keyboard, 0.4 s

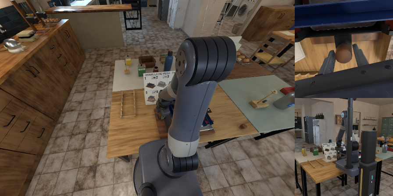R 101 649 349, -1 100 0, 35 0 -94, 43. Base. Head -8 52. Camera 793, 0 79 61, 100 0 0

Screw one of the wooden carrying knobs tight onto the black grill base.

> f1 q49
